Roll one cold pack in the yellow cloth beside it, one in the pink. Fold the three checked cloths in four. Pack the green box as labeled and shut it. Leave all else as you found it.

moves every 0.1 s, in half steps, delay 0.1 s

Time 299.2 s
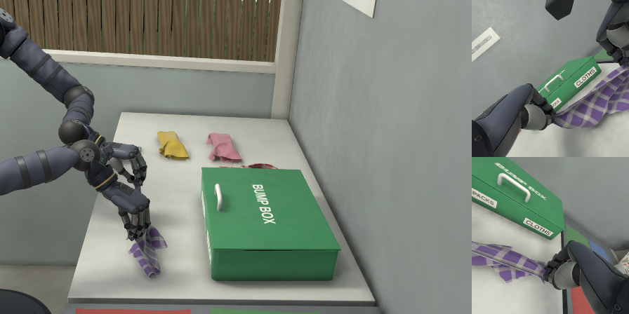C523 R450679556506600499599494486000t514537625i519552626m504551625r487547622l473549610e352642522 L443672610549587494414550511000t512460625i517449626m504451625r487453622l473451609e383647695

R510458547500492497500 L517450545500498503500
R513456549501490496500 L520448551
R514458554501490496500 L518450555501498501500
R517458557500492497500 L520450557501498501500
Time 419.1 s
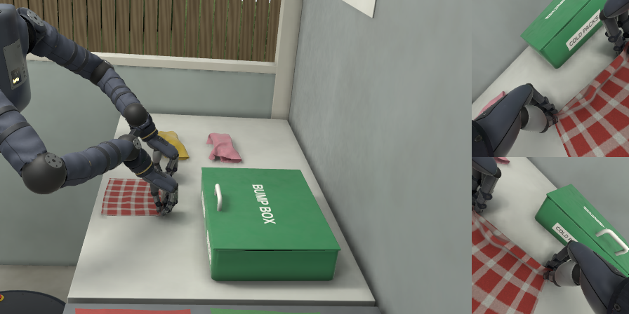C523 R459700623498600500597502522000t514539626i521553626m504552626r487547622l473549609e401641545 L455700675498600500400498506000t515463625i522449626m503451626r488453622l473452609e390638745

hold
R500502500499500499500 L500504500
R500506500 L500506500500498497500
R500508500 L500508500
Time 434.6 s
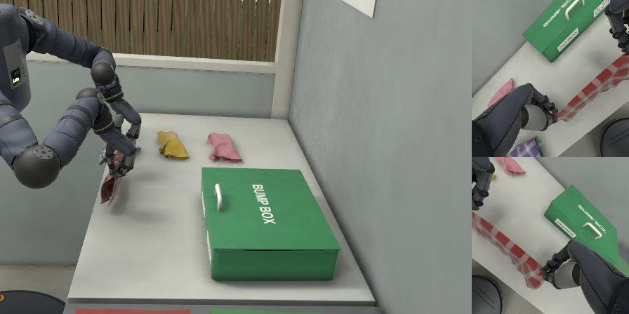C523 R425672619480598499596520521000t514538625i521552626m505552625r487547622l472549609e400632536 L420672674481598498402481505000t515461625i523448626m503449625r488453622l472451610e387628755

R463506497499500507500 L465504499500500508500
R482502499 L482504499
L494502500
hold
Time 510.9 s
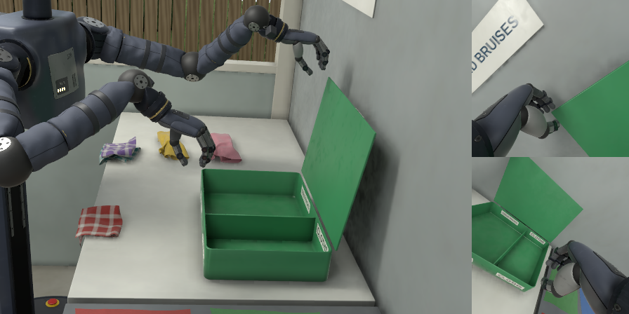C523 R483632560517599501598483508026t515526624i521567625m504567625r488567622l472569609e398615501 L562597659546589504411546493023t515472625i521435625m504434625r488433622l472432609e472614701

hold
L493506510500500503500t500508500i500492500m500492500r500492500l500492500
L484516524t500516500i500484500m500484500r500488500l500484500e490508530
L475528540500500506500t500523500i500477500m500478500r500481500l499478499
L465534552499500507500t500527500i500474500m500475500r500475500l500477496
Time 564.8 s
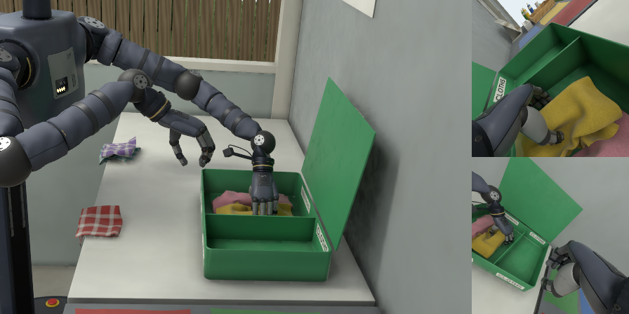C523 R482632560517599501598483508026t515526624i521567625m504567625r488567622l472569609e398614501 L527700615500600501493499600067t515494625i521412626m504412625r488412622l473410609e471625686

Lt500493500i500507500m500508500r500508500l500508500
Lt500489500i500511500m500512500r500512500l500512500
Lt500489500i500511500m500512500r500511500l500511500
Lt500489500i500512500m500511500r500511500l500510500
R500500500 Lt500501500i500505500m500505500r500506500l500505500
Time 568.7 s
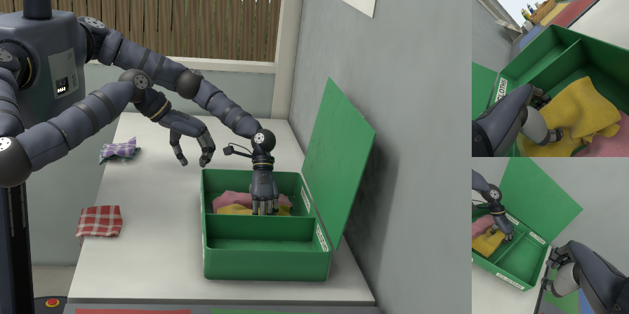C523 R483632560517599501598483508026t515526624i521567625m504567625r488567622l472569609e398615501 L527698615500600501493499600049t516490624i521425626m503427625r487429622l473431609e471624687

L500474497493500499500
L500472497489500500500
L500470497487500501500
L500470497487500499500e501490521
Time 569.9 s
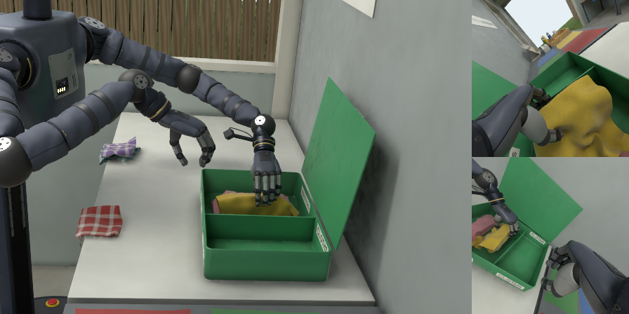C523 R482632560517599501598483508026t515526624i521567625m504567625r488567622l472569609e398615501 L527681612502597475493525597049t516490624i521426625m503427625r487429622l473431609e470623698

hold
hold
hold
hold
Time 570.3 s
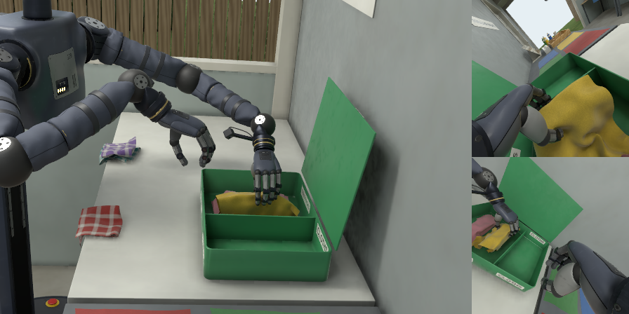C523 R482632560517599501598483508026t515526624i521567625m504567625r488567622l472569609e398615501 L527681611502597475493525596049t516490624i521426625m503427625r487429622l473431609e470623698

hold
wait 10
R497504497500496500500 L500490500
R492508494500492503500 L500482500
R486514489500486503500 L500470500500498500500
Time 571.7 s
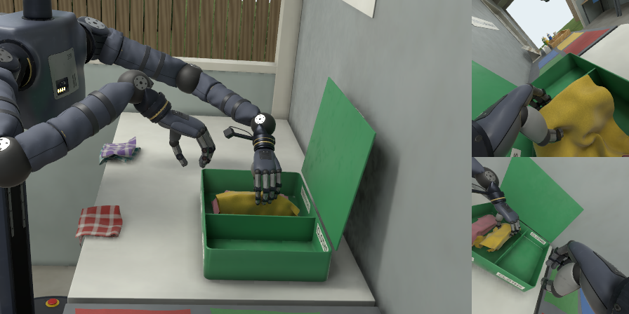C523 R482633560517599502598483510026t515526624i521567625m504567625r488567622l472569609e398615500 L527680611502597475493525596049t516490624i521426625m503427625r487429622l473431609e470623698

R482520484499482504500 L499460501500496500500
R480524483499478504500 L499454501
R480524483499476507500 L499454501500498500500
R479524482499476507500 L499454501499496501500
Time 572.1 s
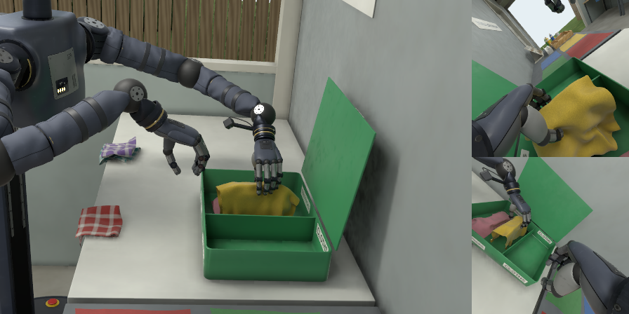C523 R478638557513599503596487524026t515526624i521567625m504567625r488567622l472569609e392614498 L527672611503597475491525596049t516490624i521426625m503427625r487429622l473431609e471620701

R479524482499478507500 L499456504
R479526482499478504500 L497456503500492500500e503468520
R480524483499476504500 L496458501500484500500
R480524483499476504500 L496458501500478500500
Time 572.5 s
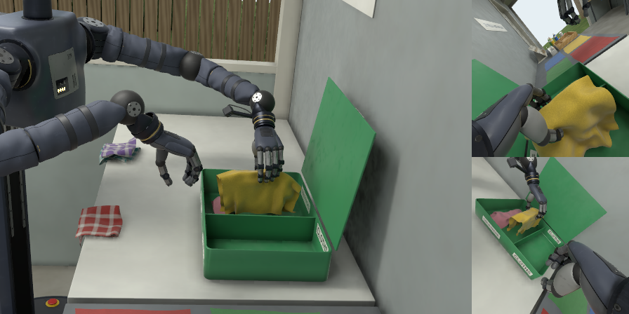C523 R474643553508600503591491540026t515526624i521567625m504567625r488567622l472569609e385613496 L527663612504597475486526596049t516490624i521426625m503427625r487429622l473431609e471614704

R480524483497476506500 L494460503500478500500
R480524483496478504500 L494460503500476500500
R480524483497478503500 L493462504500474500500
R480524483499476504500 L490462504500476500500
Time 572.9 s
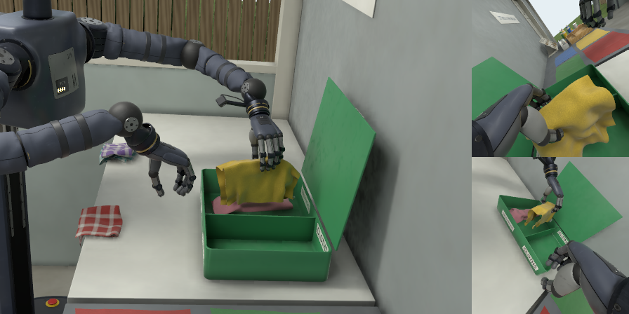C523 R470648549505600502583495555026t515526624i521567625m504567625r488567622l472569609e381613495 L526654612508597476470526592049t516490624i521426625m503427625r487429622l473431609e471607710

R480522483497476506500 L490464504500476500500e497450520
R482522484496478504500e492496497 L490466504499476501500
R483520486497480503500 L492470506499478501500
R489514489499486501500 L493476504500484500500
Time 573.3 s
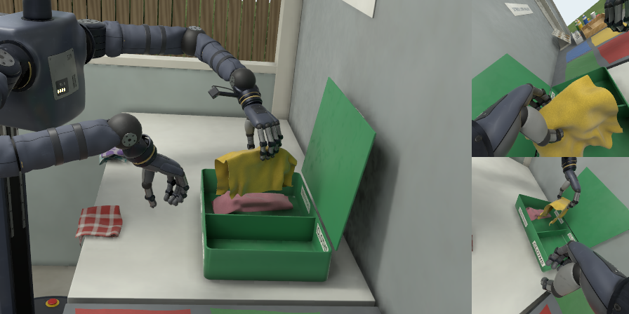C523 R466653546501600501573499569026t515526624i521567625m504567625r488567622l472569609e378613494 L524647613512597477454526585048t516490624i521426625m504427625r487429622l473431609e470597714

R490510493500490503500 L494486503500488500500
R494504497
R499502499
L499498501
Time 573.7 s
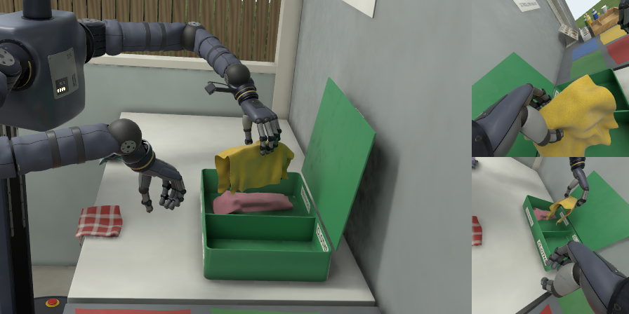C523 R464655544500600501568500573026t515526624i521567625m504567625r488567622l472569609e377613494 L523645614514596478448526581048t516490624i521426625m504427625r487429622l473431609e470594716

hold
hold
hold
hold
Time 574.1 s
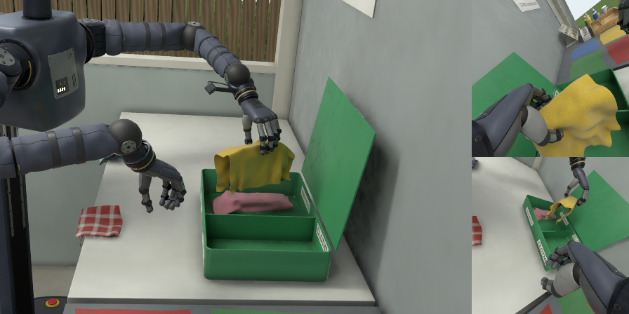C523 R464655544500600501568500573026t515526624i521567625m504567625r488567622l472569609e377613494 L523645614514596478448526581048t516490624i521426625m504427625r487429622l473431609e470594716

hold
B500500503
B500500511
B500500523
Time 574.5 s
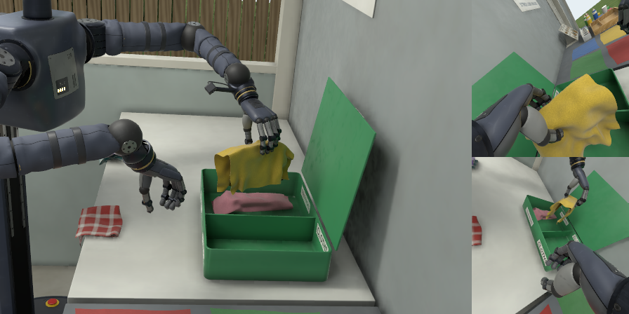C523 R464655545500600501568500573026t515526624i521567625m504567625r488567622l472569609e377613494 L523645615514597478448526581048t516490624i521426625m504427625r487429622l473431609e470594716

L501500504500498500500 B500500536
R501498504 B500500547
B500500556
R500500503500498500500 L499498504 B501500563
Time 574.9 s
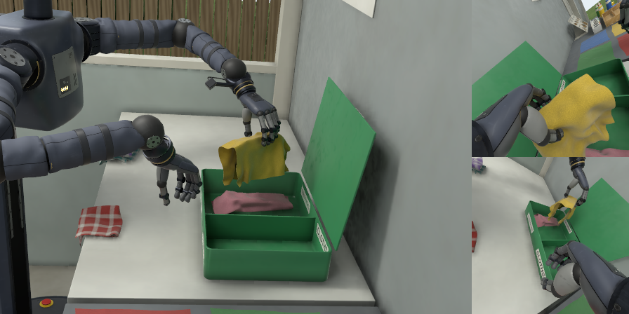C523 R474655557500600501559500581026t515526624i521567625m504567625r488567622l472569609e390613496 L524645633517597480438526574048t516490624i521426625m504427625r487429622l473431609e461594726

B501500569
B501500575
R500498503 B500500579
B500500580
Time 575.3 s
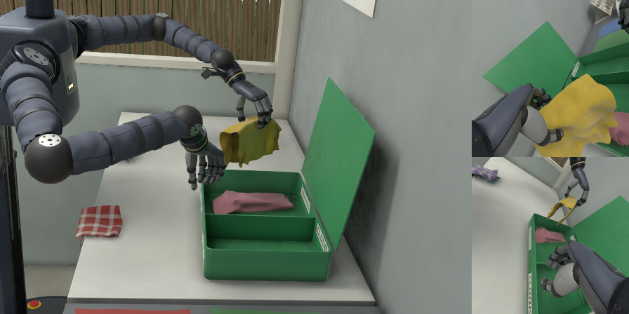C523 R487655582500600501540499591026t515526624i521567625m504567625r488567622l472569609e417613504 L521645667521597484424526560048t516490624i521426625m504427625r487429622l473431609e440594744

R499498501499500499500 B501500580
B501500577
B501500574
B501500568
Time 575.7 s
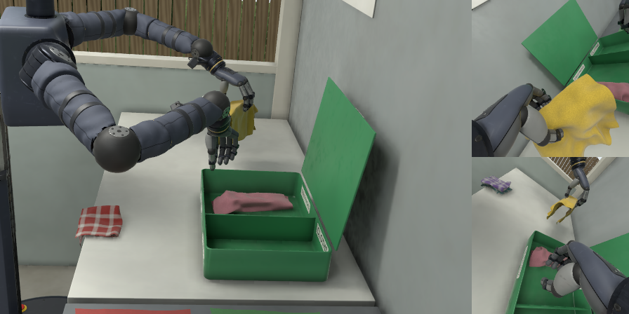C523 R495655613500600500518500598026t515526624i521567625m504567625r488567622l472569609e446613521 L508645703524597489412526541048t516490624i521426625m504427625r487429622l473431609e411594759

B501500562
B501500553
B501500543
R500500497 L501498496 B501499532
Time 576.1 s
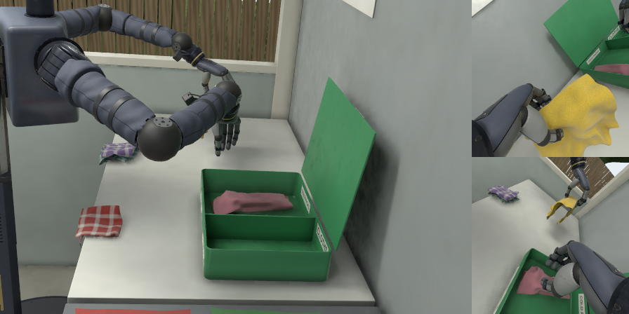C523 R497655636500600500501500600026t515526624i521567625m504567625r488567622l472569609e465613538 L493645727525596493407526525048t516490624i521426625m504427625r487429622l473431609e387594766

B501499521
R500500494 B500499509
L501498496
hold
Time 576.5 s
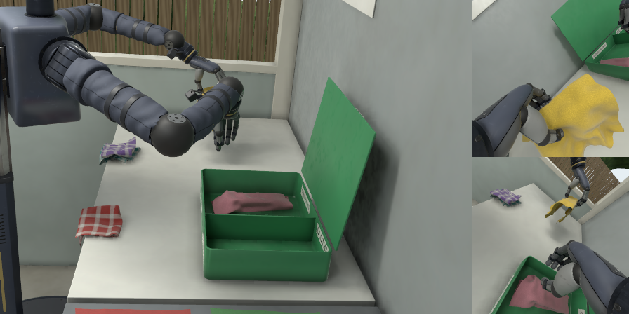C523 R496655643500600500495500600026t515526624i521567625m504567625r488567622l472569609e471613545 L488645734526597495406526520048t516490624i521426625m504427625r487429622l473431609e378594767

hold
hold
hold
L499498501
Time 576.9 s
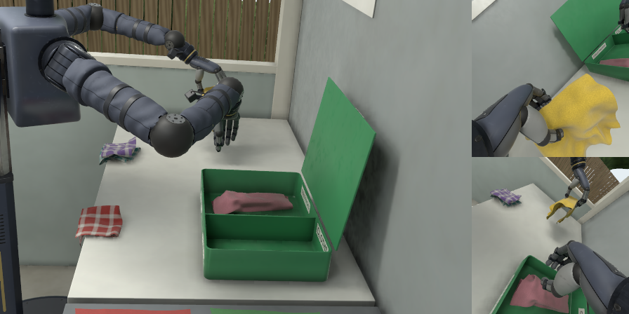C523 R496655642500600500496500600026t515526624i521567625m504567625r488567622l472569609e471613545 L489645733526597495406526520048t516490624i521426625m504427625r487429622l473431609e379594767

hold
hold
hold
Lt500474496 B500500500
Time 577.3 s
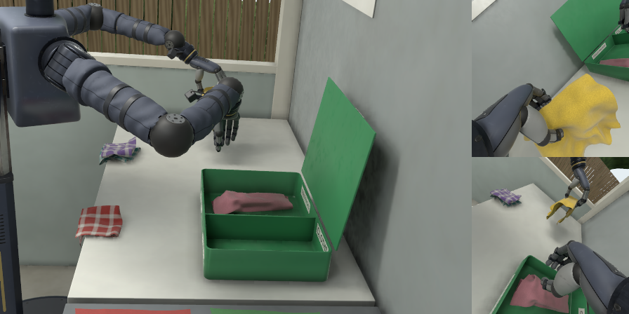C523 R496655642500600500496500600026t515526624i521567625m504567625r488567622l472569609e471613545 L489645733526597495406526520048t516490624i521426625m504427625r487429622l473431609e379594767

hold
hold
hold
L504502496500494500500
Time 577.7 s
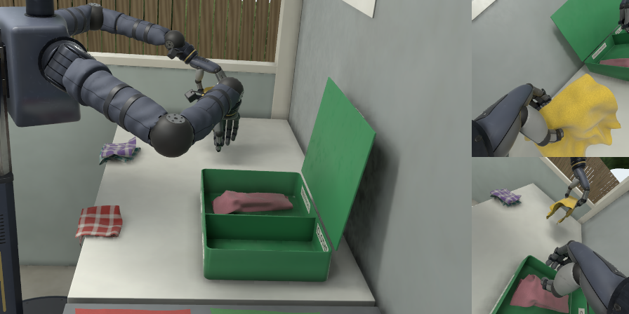C523 R496655642500600500496500600026t515526624i521567625m504567625r488567622l472569609e471613545 L489645733526597495406526520048t516490624i521426625m504427625r487429622l473431609e379594767

L508506492500488500500
L513512484500482500500
L516514482500476500500
L518518479500470500500
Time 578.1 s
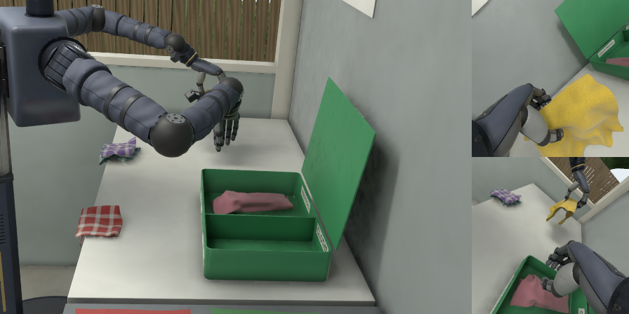C523 R496655642500600500496500600026t515526624i521567625m504567625r488567622l472569609e471613545 L491647731526597497404526510048t516490624i521426625m504427625r487429622l473431609e381595766

L518522479500468500500
L517526477500468500500
L516528479500466500500
L513530479500466500500e540524475
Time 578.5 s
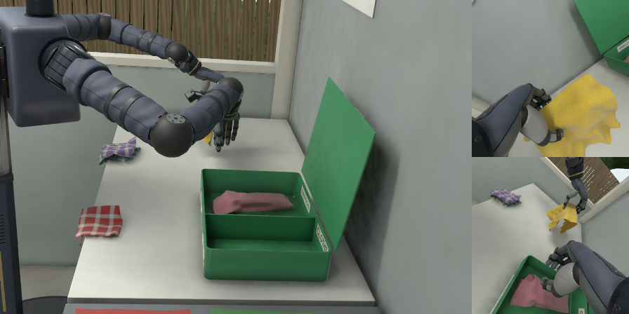C523 R496655642500600500496500600026t515526624i521567625m504567625r488567622l472569609e471613545 L495652727526597503404526488048t516490624i521426625m504427625r488429622l473431609e388601763

L510532479500468500500
L507532479500468500500
L507534479500468500500
L506534480500470500500
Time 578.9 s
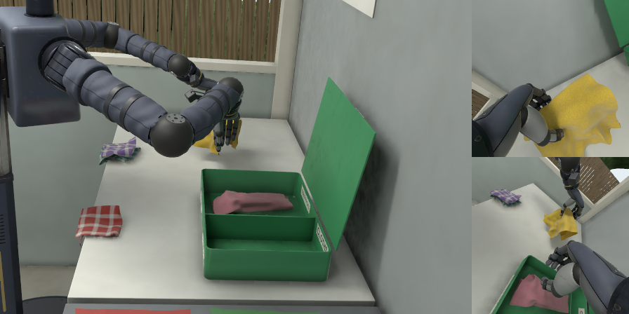C523 R496655642500600500496500600026t515526624i521567625m504567625r488567622l472569609e471613545 L497659723524597509410526465048t516490624i521426625m504427625r488429622l473431609e396607757

L503538480500474500500
L499542482501484501500
L496546482501492501500e514524480
L494548483500496500500e510522484
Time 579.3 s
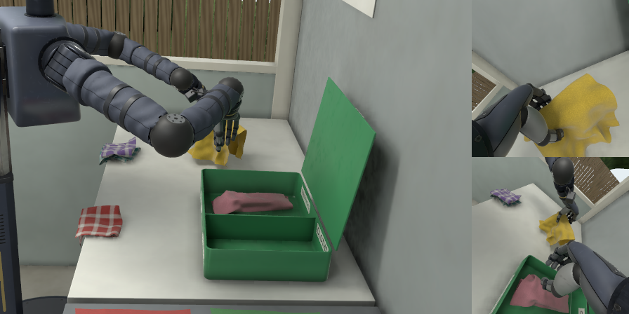C523 R496655642500600500496500600026t515526624i521567625m504567625r488567622l472569609e471613545 L497668719522597513416526452048t516490624i521426625m504427625r488429622l473431609e402613751

L492546483500496500500e506524486
L486542483e499526490
L482536482e496522493
L476534482e494518497
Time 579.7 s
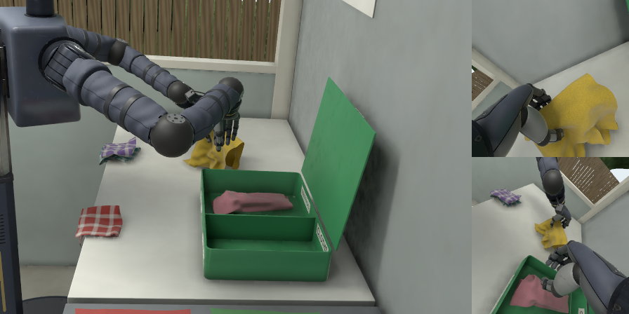C523 R496655642500600500496500600026t515526624i521567625m504567625r488567622l472569609e471613545 L495677715522597514417526450048t516490624i521426625m504427625r488429622l473431609e403619748

L470532482
L466532483
L466528483
L467526484499500501500
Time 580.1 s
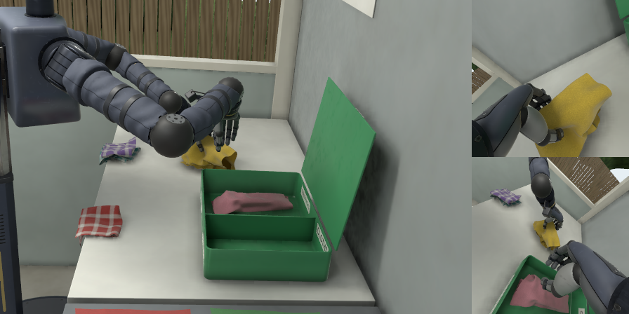C523 R496655642500600500496500600026t515526624i521567625m504567625r488567622l472569609e471613545 L489684712522597514417526450048t517490624i521426625m504427625r488429622l473431609e401623747

L470526484497500503500
L473526484497500506500
L475524483496500507500e497508497
L475522483496500507500e499506499
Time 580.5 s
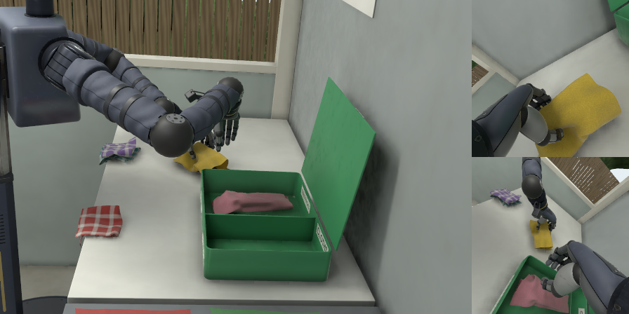C523 R496655642500600500496500600026t515526624i521567625m504567625r488567622l472569609e471613545 L483690708519597512417523449048t517490624i521426625m504427625r488429622l473431609e399627747

L475522486496500507500e496508499
L476520487496500507500e494508500
L479518487496500507500
L479516487496500507500
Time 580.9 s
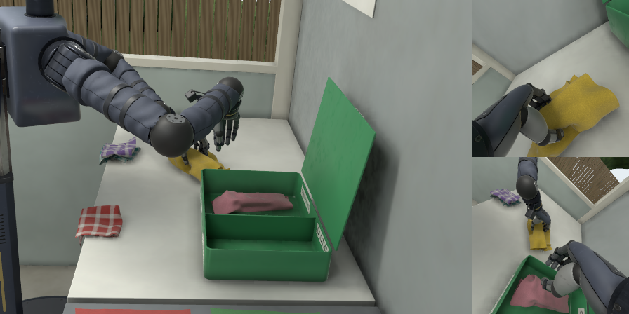C523 R496655642500600500496500600026t515526624i521567625m504567625r488567622l472569609e471613545 L477695705513599509416516449048t517490624i521426625m504427625r488429622l473431609e398629747

L482514487494500508500
L484512490493500510500
L484512490492500511500
L486510492492500511500
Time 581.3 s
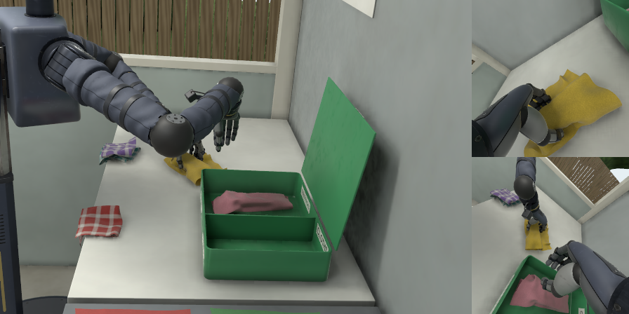C523 R496655642500600500496500600026t515526624i521567625m504567625r488567622l472569609e471613545 L474698702508600505415509448048t517490624i521426625m504427625r488429622l473431609e397630747

L487508493494500511500
L490506496496500507500
L494504497497500506500
hold
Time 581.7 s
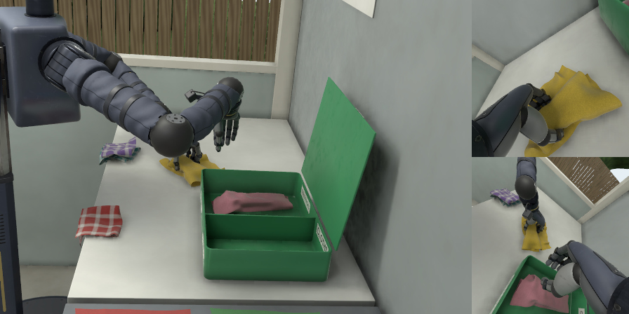C523 R496655642500600500496500600026t515526624i521567625m504567625r488567622l472569609e471613545 L471700701501600500415501448048t517490624i521426625m504427625r488429622l473431609e397630747

hold
hold
hold
L499500499
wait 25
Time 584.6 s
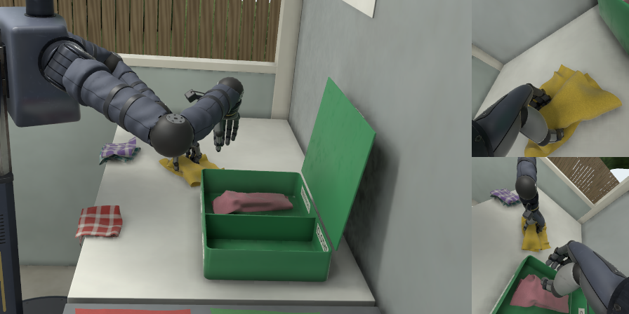C523 R496655642500600500496500600026t515526624i521567625m504567625r488567622l472569609e471613545 L471700701500600500415500448048t517490624i521426625m504427625r488429622l473431609e397630747

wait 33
Lt500475497i500512498r500503499l500499500
Lt499484499i500504500m500499500r500497500l500493501
Lt498498500i500491500m500489500r500487500l500483501
Lt498506500i501485500m500484500r500483500l500482500
Lt499509500i501485499m500485499r500485499l500485497
L497500500i500491500m500492500l500493498
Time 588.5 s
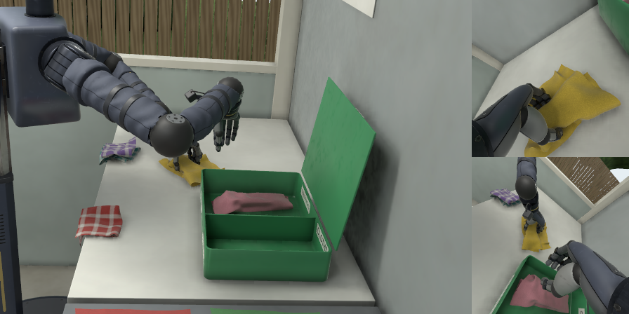C523 R496655642500600500496500600026t515526624i521567625m504567625r488567622l472569609e471613545 L471700701500600500415500448056t515489624i521419626m504417626r487417622l472415610e397630747

Lt500503500m500498500r500497499
hold
Li500501500r500501500
hold
hold
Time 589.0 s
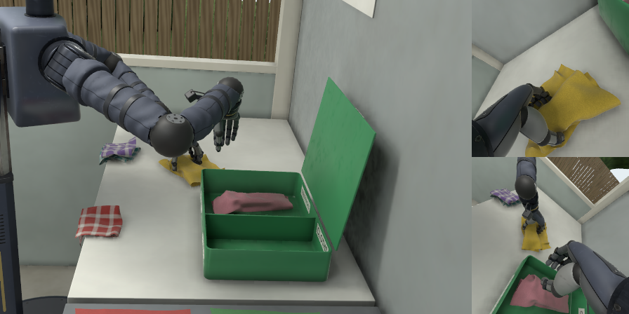C523 R496655642500600500496500600026t515526624i521567625m504567625r488567622l472569609e471613545 L470700701500600500415500448071t515496624i521410626m504410625r487410621l472408608e397630747

hold
hold
L499498499
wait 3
R500500506500498500500t500494500i500507500m500507500r500507500l500507500 L500494500t500495500i500505500m500505500r500506500l500505501
R500502511500496500500t500487500i500513500m500513500r500513500l501511500 L500488500i500509500
R501504518500494500500i500512500r500512500 L500480500i500504500m500505500l500506500
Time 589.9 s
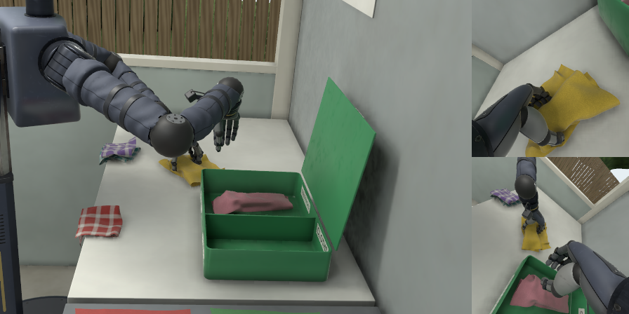C523 R496655643500600500495500600028t515525624i521568625m504568625r488568622l472570609e471613545 L470700700500600500415500448069t515495625i521411626m504411625r487411621l472409609e397630747

R503506525500492500500l500507500 L500474500t500496500i500505500m500505500r500505500l500505500e504482507
R504510530500490500500r500503500l500504500 L501470501t500496500m500505500
R504512533500490500500 L501470501t500496500
R504512535500490500500l500501500 L501474501500502500500t500495500i500502500
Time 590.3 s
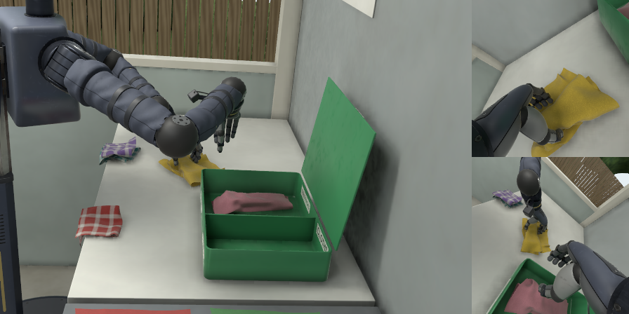C523 R497656648500600500489500599051t515514624i521580625m504580625r488580622l473582609e474615550 L470694701500600500415500448056t515489624i521419626m504418625r487418621l473417609e398627748

R506512537500490500500 L501478501500506500500t500499500i500501500
R507514538500488500500 L501482510500516500500
R507518541500488500500 L501482516500526500500t500501500
R509522545499488499500 L503484523500532500500
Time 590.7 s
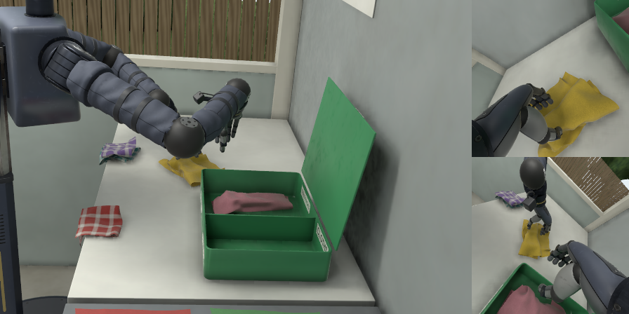C523 R498660656499600500480500598052t515513624i521580625m504580625r488581622l473583609e478620561 L471689702500600500411500455052t515487624i521420626m504419625r487419621l473417609e396623752

R510524547500488497500 L503484531500534500500e472468534
R510524547501488499500 L503486537500534500500e470462535
R510526547500490500500 L503486540500534500500
R507528547500490500500 L503488542499534501500
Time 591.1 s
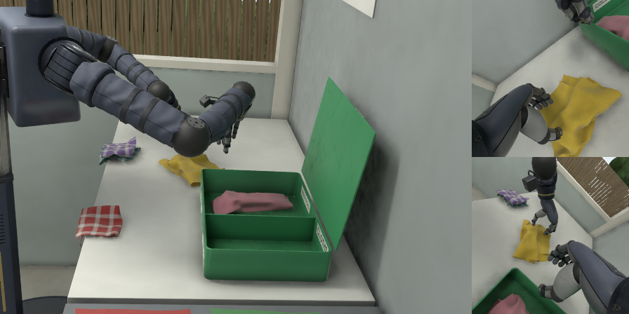C523 R500664665500600500473500596052t515513624i521580625m504580625r488581622l473583609e480622570 L471686707500600500403500475052t515487625i521420626m504419625r487419621l473417609e391618757

R507528547500488500500 L503490542499534501500
R507526544501488499500 L504492541499532499500
R504526541501488499500 L506494537499532499500
R503524537500490500500 L504496533500534500500
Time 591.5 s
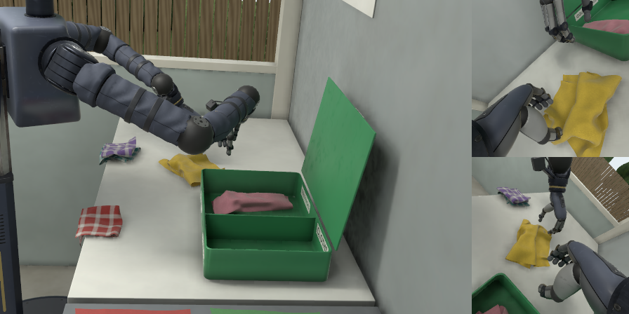C523 R502670675500600500465500594052t515513624i521580625m504580625r488581622l473583609e481626582 L472684716500600500400500500052t515487625i521420626m504419625r487419621l473417609e386612762

R500522534500492500500 L504496527500534500500
R501522533501492499500 L504500524500534500500e500466506
R499522533501492499500 L504500521500534500500
R499520530500494500500 L506500520500532500500
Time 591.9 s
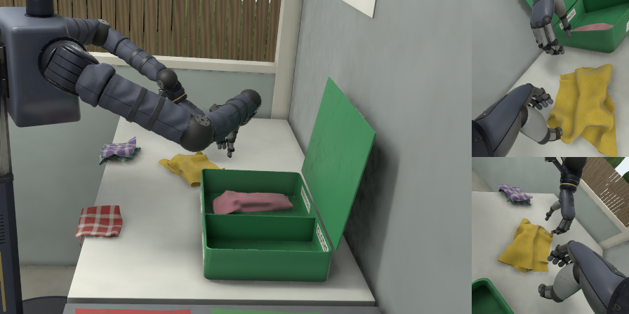C523 R502675682500600500458500591052t515513624i521580625m504580625r488581622l473583609e481628591 L473684722500600500403500525052t515487625i521420626m504419625r487419621l473417609e384605764

R499520530499494499500 L506502520500532500500
R499520530499492499500 L504504521500534500500
R497520528501492499500 L504504521500534500500
R499520527501494499500 L504504518500534500500
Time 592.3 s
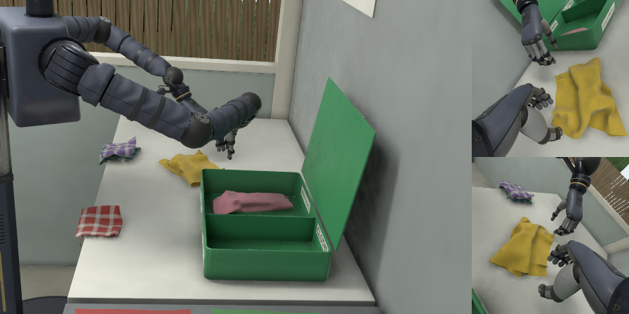C523 R502680689500600499453500588052t515513624i521580625m504580625r488581622l473583609e480629600 L474684727500600500412500547052t515487625i521420626m504419625r487419621l473417609e385605764

R499520524500494500500 L504506516500534500500
R499518524500494500500 L506508514500534500500
R499518524500494500500 L506510514500534500500
R499516521500494500500 L506510511500532500500
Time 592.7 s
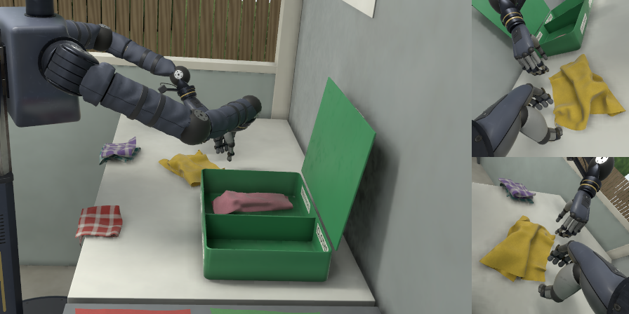C523 R502684694500600500449500586052t515513624i521580625m504580625r488581622l473583609e479630607 L475685730500600500426500567052t515487625i521420626m504419625r487419621l473417609e386611762

R497514517500494500500 L504510510500528500500e521512484
R499510513500494500500 L504508507500522500500
R499506510 L504504504501516499500
L501502501
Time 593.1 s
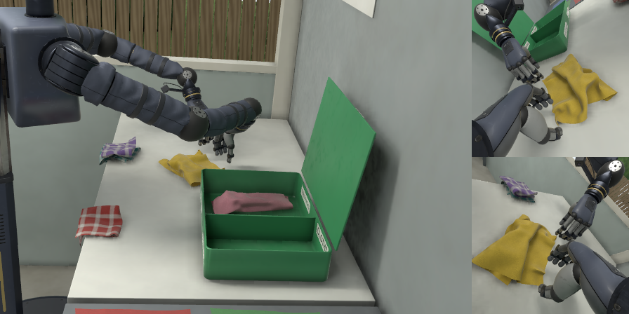C523 R501687698500600500445500584052t515513624i521580625m504580625r488581622l473583609e477630614 L477687733500600500442500581052t515487625i521420626m504419625r487419621l473417609e391615758

L499502501500504500500
R500500500
L500500500500500500500
hold
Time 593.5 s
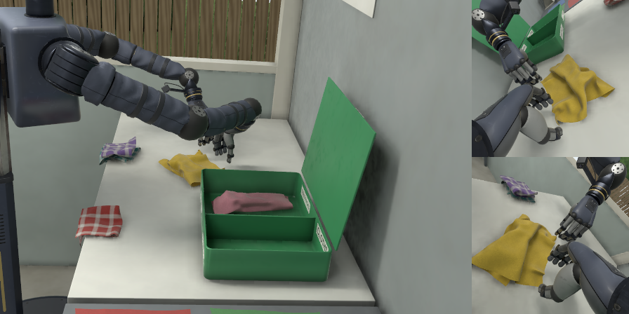C523 R501688699500600500445500584052t515513624i521580625m504580625r488581622l473583609e477630615 L477688733500600500445500584052t515487625i521420626m504419625r487419621l473417609e392616758

hold
R497506503500498500500t500503500i500499500r500497500l500497500 L501506499t500498500i500501500m500501500r500503500l500503500
R497514506t501511500i500494500m500497500 L504512499t500491499i500505499m500503499
R496522510500496500500t500504500i500498500m500499500 L504522499t500497500i500502500m500501500
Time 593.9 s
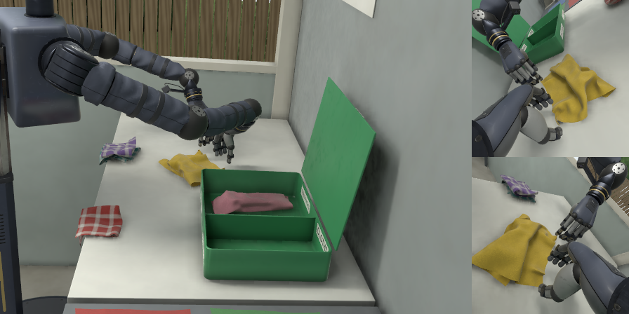C523 R501689699500600500444500583050t515514624i521579625m504580625r488580622l473581609e477630615 L477689733500600500445500584051t515486625i521421626m504420625r487420621l473419609e392616757

R496528513500496500500t501513498i500493499m500496499 L506528500t500489499i500506500m500504500
R494530514500494500500t499496500i500501500m500499500 L507530499t500502500i500499500m500501500
R497530511500494497500 L507528499
R497528508500494497500t499493501 L503526497
